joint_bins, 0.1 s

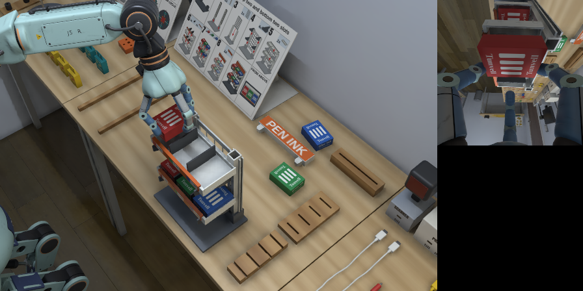R joints 34 19 58 -13 82 -4, 438 -372 1178, 0 -39 -92, 87 -45 19, 71, tips 0 -49 147, 43 29 147, -25 14 144. Torso joints 187. Base. Camera 34 -1020 2062, 39 48 -79, 77 -64 -1

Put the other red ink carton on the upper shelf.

128 128 129 128 128 128 107 128 126 128 130 130 128 126 129 128 128 128 128 128
